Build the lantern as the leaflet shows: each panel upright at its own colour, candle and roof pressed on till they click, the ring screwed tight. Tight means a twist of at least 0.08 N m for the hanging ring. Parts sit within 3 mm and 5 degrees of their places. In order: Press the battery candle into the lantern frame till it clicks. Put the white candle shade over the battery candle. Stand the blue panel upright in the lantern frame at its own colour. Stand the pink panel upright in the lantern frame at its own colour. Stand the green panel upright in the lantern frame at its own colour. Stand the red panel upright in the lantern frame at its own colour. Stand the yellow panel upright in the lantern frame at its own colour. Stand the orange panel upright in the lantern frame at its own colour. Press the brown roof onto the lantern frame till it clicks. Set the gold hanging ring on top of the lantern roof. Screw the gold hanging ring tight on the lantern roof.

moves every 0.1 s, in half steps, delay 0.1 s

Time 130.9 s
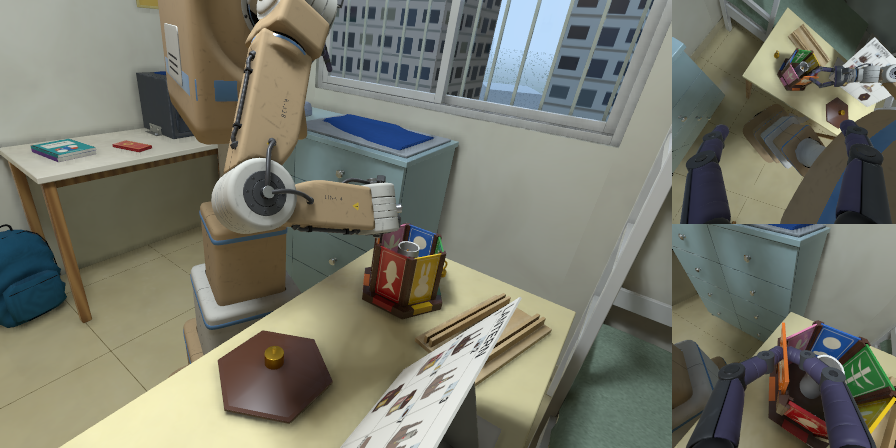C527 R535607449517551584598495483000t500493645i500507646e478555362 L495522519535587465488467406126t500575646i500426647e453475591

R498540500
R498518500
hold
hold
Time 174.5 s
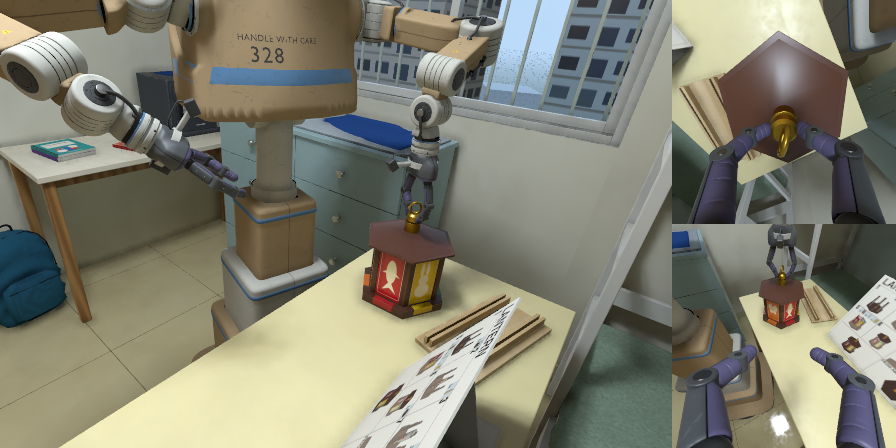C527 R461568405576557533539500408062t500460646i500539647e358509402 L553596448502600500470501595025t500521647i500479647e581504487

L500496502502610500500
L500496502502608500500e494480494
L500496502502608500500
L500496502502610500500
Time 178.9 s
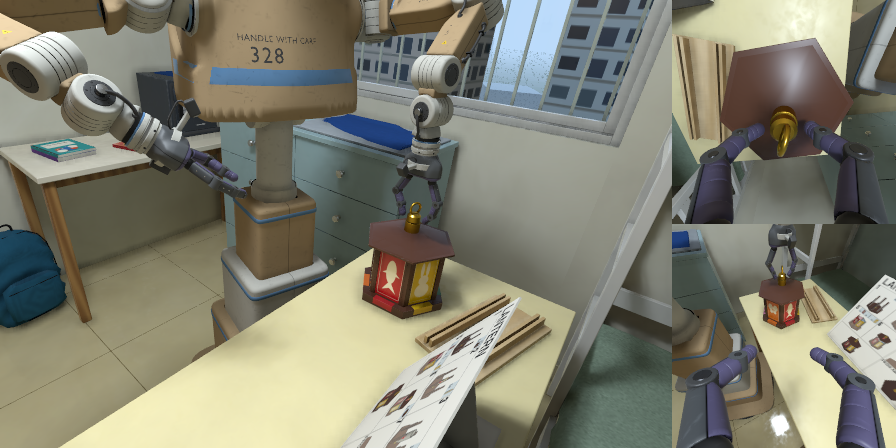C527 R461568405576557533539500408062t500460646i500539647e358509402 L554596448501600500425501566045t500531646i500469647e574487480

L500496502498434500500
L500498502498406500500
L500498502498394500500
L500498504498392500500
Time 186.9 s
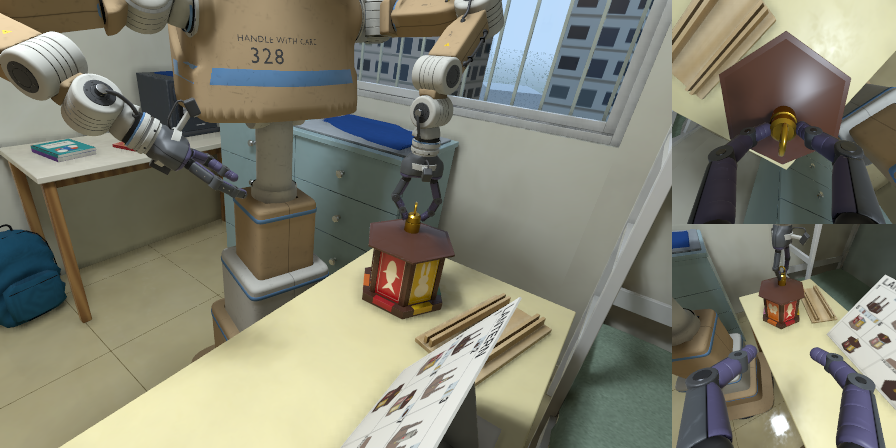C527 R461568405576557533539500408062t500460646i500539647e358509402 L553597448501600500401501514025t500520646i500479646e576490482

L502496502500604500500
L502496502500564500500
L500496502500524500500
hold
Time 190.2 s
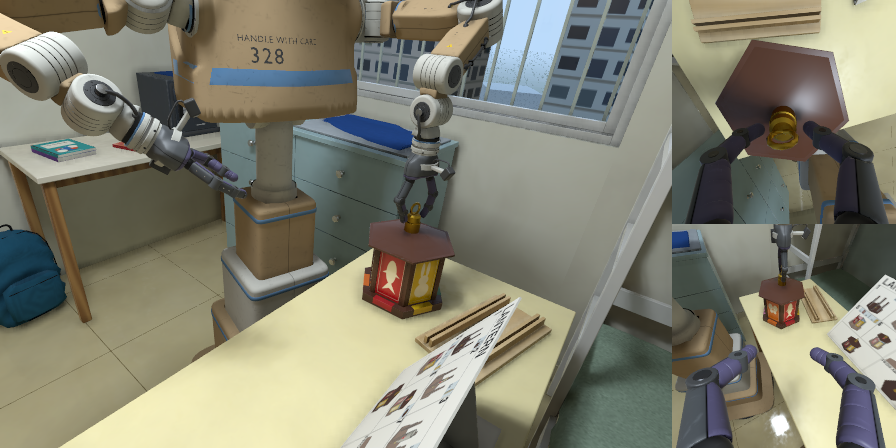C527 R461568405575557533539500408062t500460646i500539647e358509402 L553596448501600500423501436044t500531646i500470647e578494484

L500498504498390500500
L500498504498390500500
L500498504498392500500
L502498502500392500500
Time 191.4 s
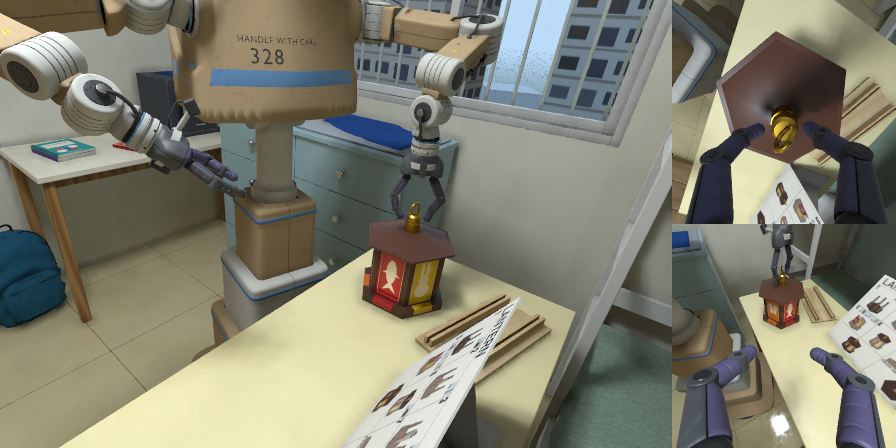C527 R461568405576557532539500408062t500460646i500539647e358509402 L553596448502600500600498495044t500531646i500470647e581503486

L500498504498390502500e498496496
L500496504498390502500
L500496504498390500500e498500498
L500498504498392500500e498502498
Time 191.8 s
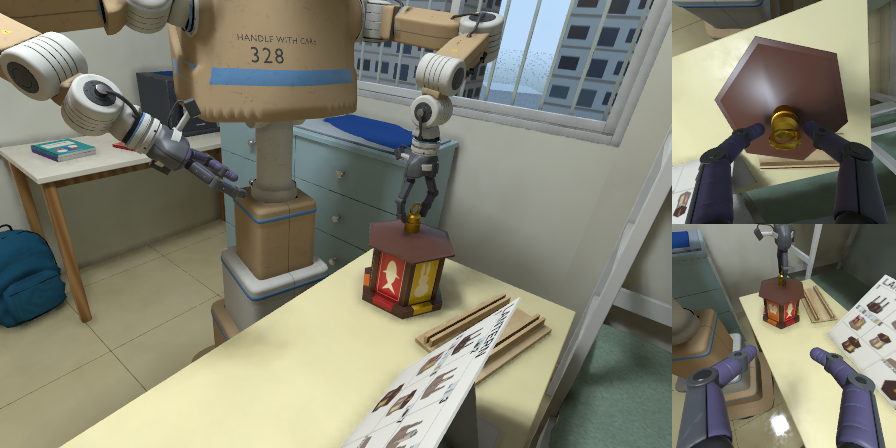C527 R461568405576557533539500408062t500460646i500539647e358509402 L553596448501600500574499568044t500531646i500470647e581503487

L500498502498388500500e498502498
L500498502498388500500e498498498
L500498502498390500500
L500498504498390500500
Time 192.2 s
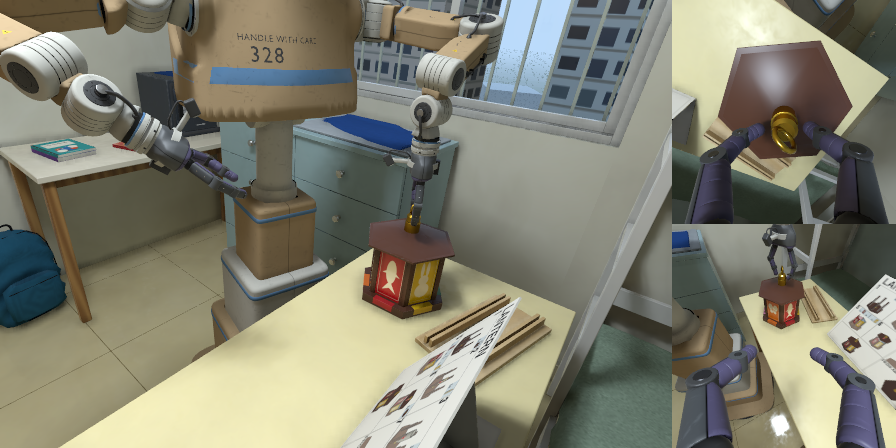C527 R461568405576557533539500408062t500460646i500539647e358508402 L553596448502600500504500600044t500531646i500470647e580503486

L502498504498398500500e502514504
L502498504498432500500
hold
L500498504500496500500
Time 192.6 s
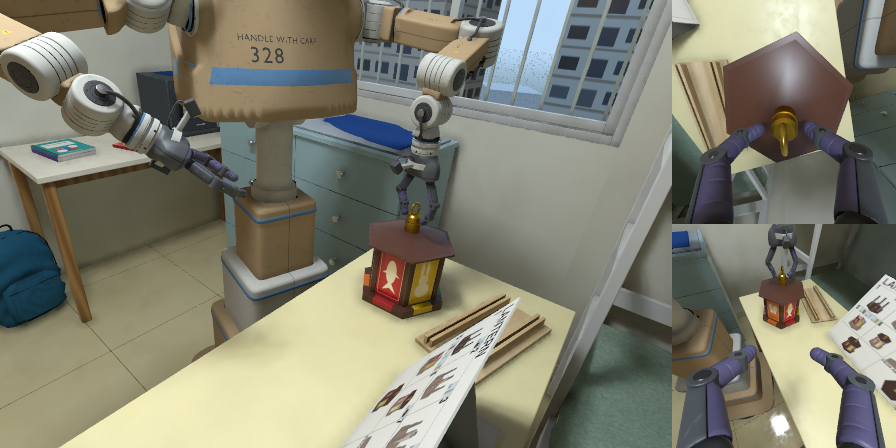C527 R461568405575557533539500408062t500460646i500539647e358509402 L554596448502600500441501581044t500531646i500470647e581505487

hold
Lt500494500i500505500
hold
Lt500494500i500505500
Lt500494500i500505500
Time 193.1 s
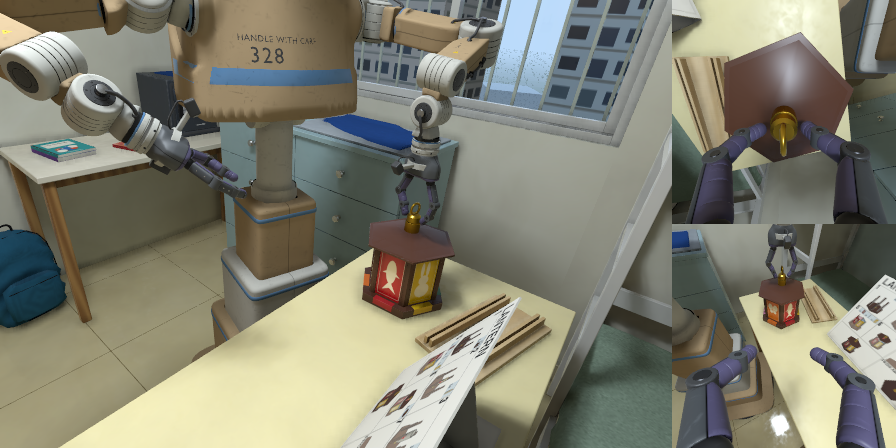C527 R461568405576557533539500408062t500460646i500539647e358509402 L553597448502600500439501579037t500526646i500473647e581505487

Lt500494500i500505500
Lt500499500i500505500
Lt500497499i500503499
Lt500492497i500510497
Lt500487495i500516494
Lt500486495i500518494
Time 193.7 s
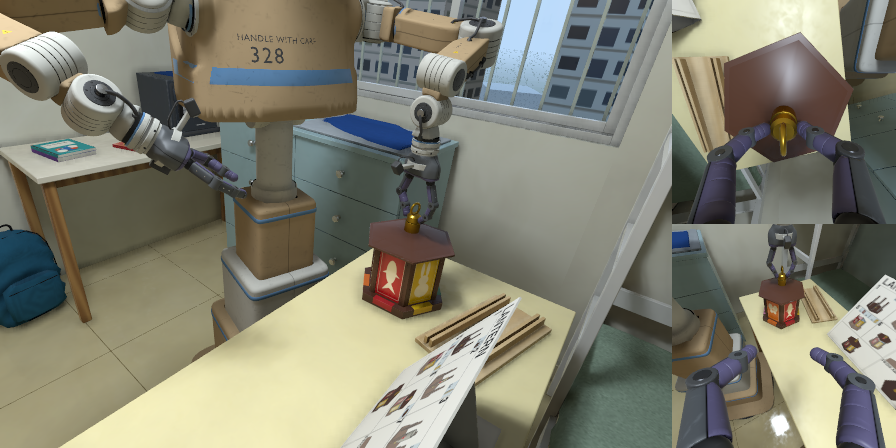C527 R461568405576557533539500408062t500460646i500539647e358509402 L553597448502600500439501579028t500522646i500478647e581505487

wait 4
L502498504500502500500
L502498504500516500500
L500500504500534500500
L500500502500566500500
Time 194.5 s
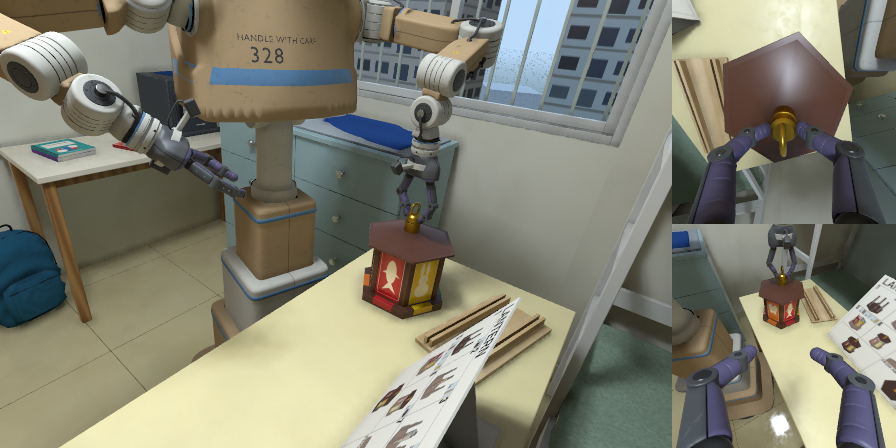C527 R461568405576557533539500408062t500460646i500539647e358509402 L553597448502600500443501582027t500521646i500478646e581505487

L500500502500594500500
L502498502502608500500e496480494
L500498502502610500500
L500498502502610500500
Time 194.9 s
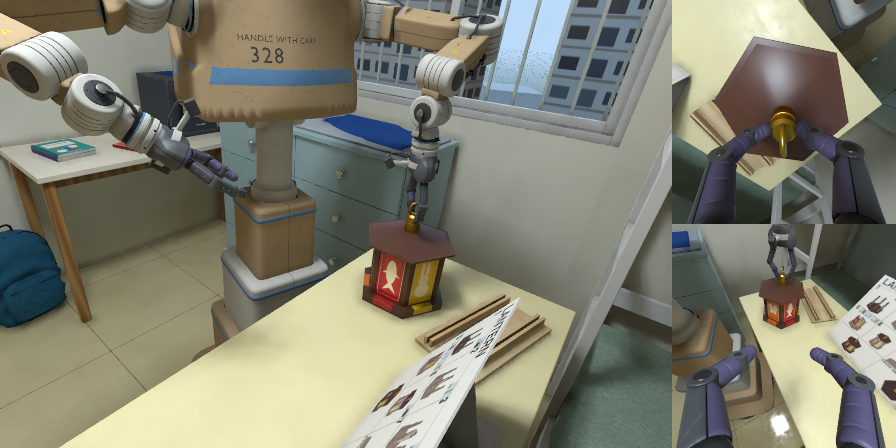C527 R461568405576557533539500408062t500460646i500539647e358509402 L553597448502600500499500600027t500521646i500478646e581503487

L500498502502612500500e492476492
L500498502502610500500
L500498502502612500500
L500498502502610500500
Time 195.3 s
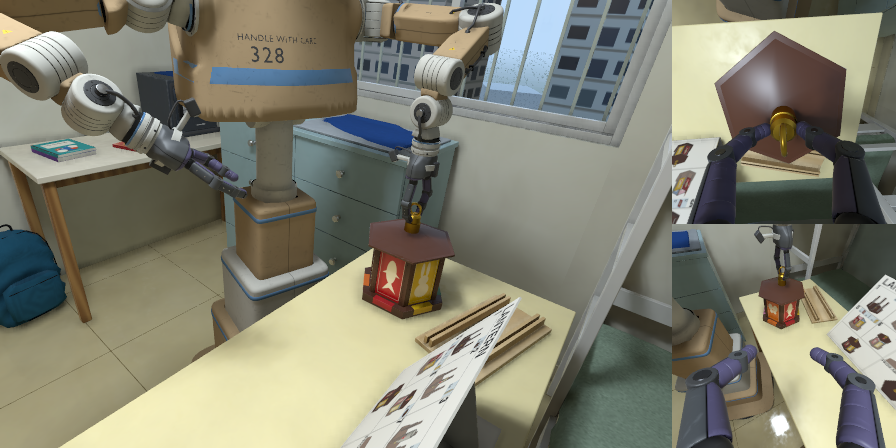C527 R461568405576557533539500408062t500460646i500539647e358509402 L554597448502600500571499571027t500521646i500478646e579498485

L500498502500610500500e488478490
L500498502500610500500
L498498502502610500500
L498498502502610500500
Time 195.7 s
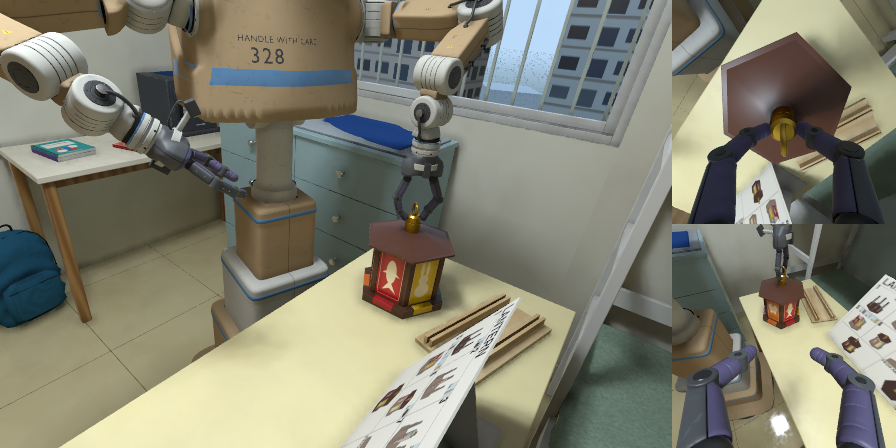C527 R461568405575557533539500408062t500460646i500539647e358509402 L554597448501600499600499500027t500521646i500478646e578494484

L498498504502612500500
L500498504500610500500e492494494
L498498504500612500500e498498498
L498498504502610500500e502504500
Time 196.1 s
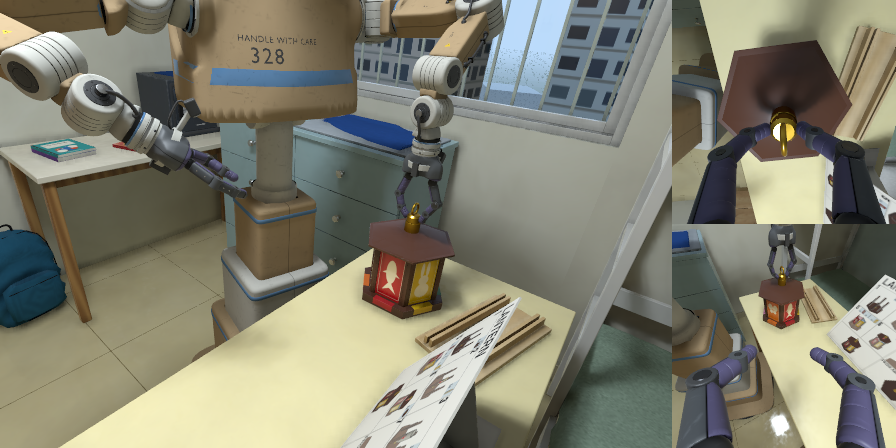C527 R461568405576557533539500408062t500460646i500539647e358509402 L554597448501600500570499428027t500521646i500478646e577491482

L498498504502612500500
L500498504502610500500e498504498
L500498504500612500500
L500498504500612500500e500504500
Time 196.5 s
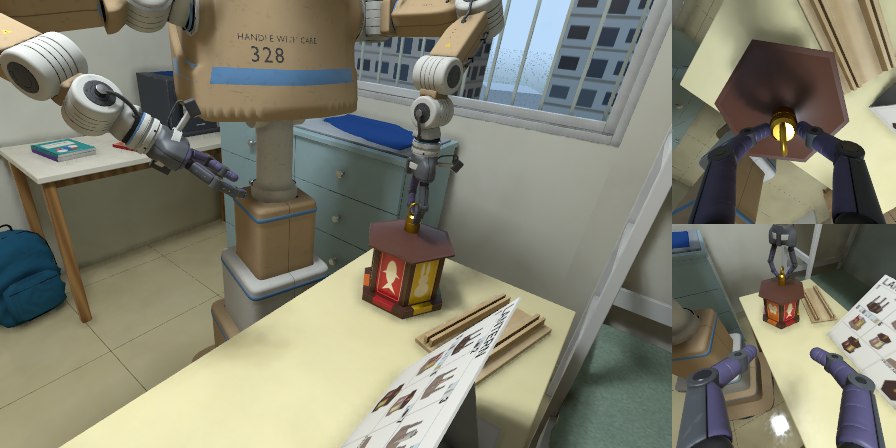C527 R461568405576557533539500408062t500460646i500539647e358508402 L554597448501600500498500400027t500521646i500478646e576491482

L500498504502610500500
L500498504502612500500e498508498
L500498504500608500500
L500498504500610500500e500506500
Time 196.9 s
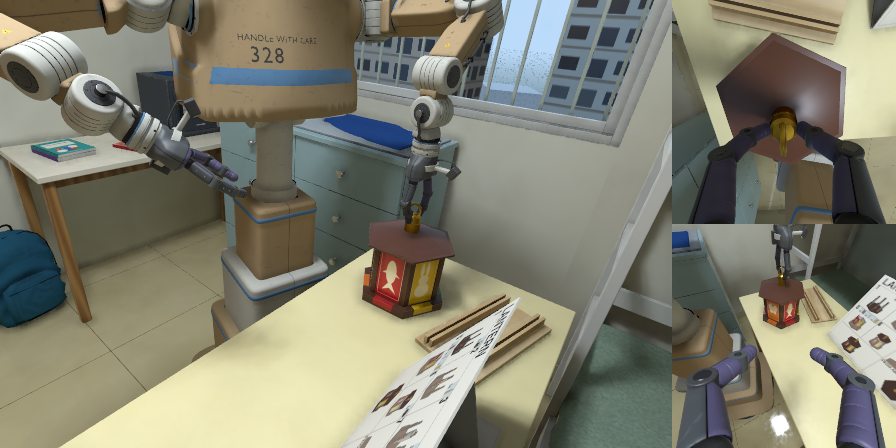C527 R461568405576557533539500408062t500460646i500539647e358509402 L554597448501600500427501432027t500521646i500478646e576491482

L500498504502610500500
L500498504502612500500
L500498504500610500500
L502498504500610500500
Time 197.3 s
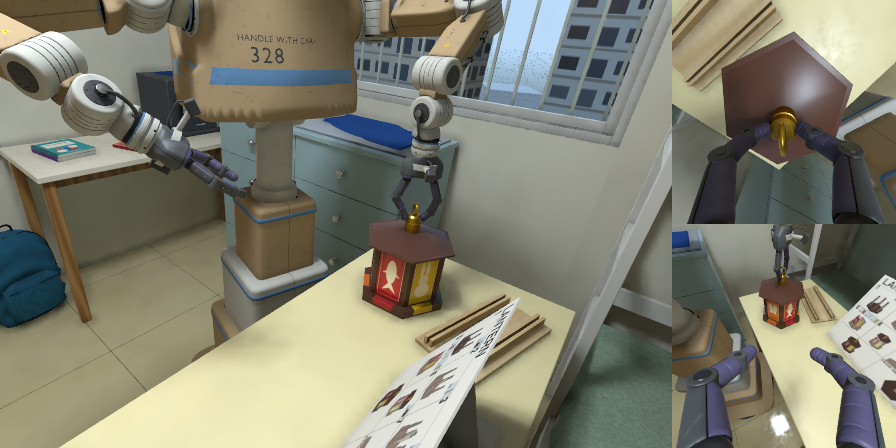C527 R461568405576557532539500408062t500460646i500539647e358509402 L553597448501600500400501504026t500521646i500478646e576490481

L502498504502604500500
L502498504502566500500
hold
hold
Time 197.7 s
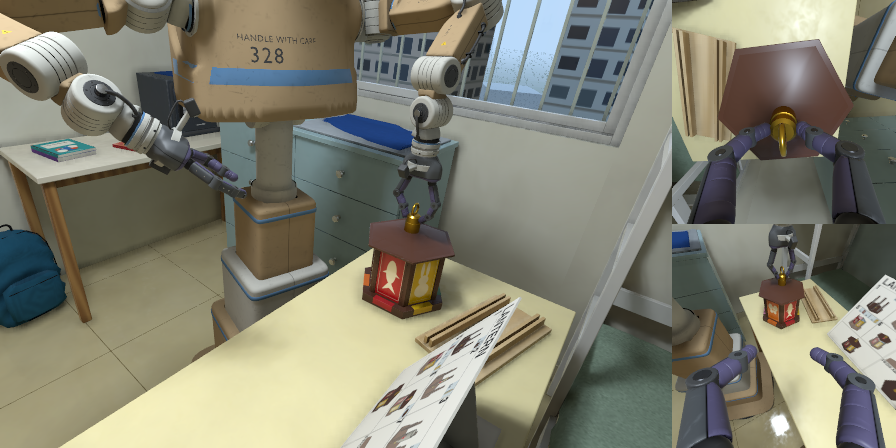C527 R461568405576557533539500408062t500460646i500539647e358509402 L553597448501600500425501566026t500521646i500478646e573487480

hold
Lt500493498i500509497
Lt500499500i500501500
Lt500502500i500498500
Lt500504500i500496500
Lt500509500i500492500
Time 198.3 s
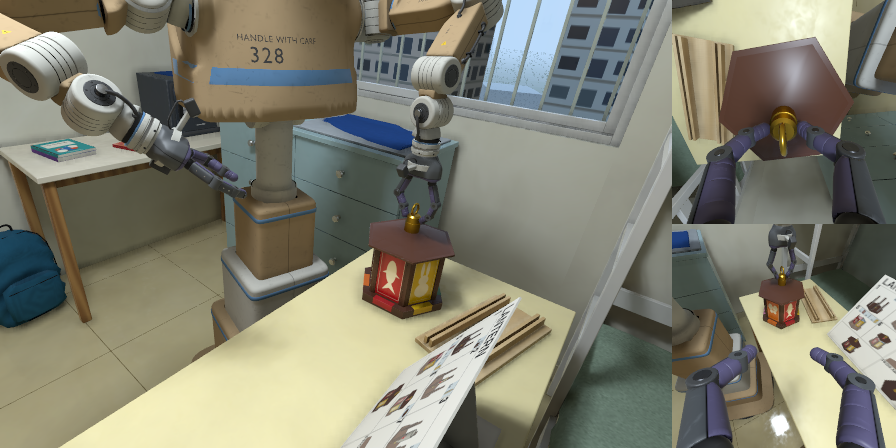C527 R461568405576557533539500408062t500460646i500539647e358509402 L554597448501600500426501567030t500523646i500476647e573486480

hold
Lt500505500i500496500
hold
hold
hold
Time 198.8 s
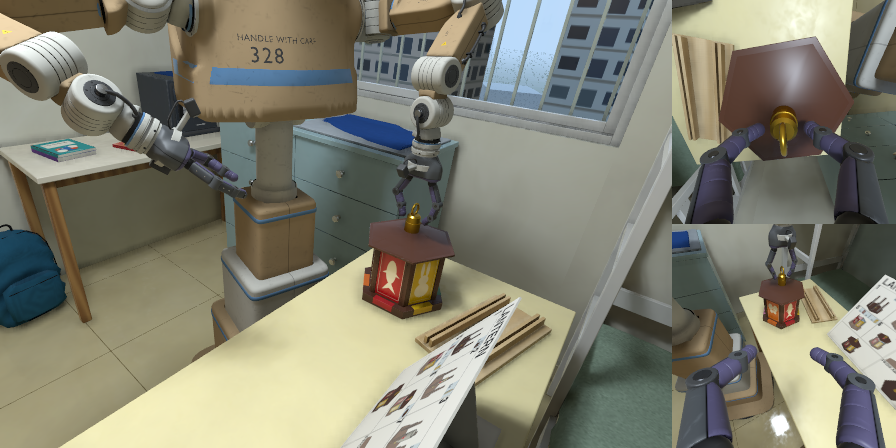C527 R461568405576557533539500408062t500460646i500539647e358509402 L554597448501600500426501567045t500531646i500470647e573487480

L500496502498492500500
L500496502498478500500
L500498504498450500500
L500498504500416500500
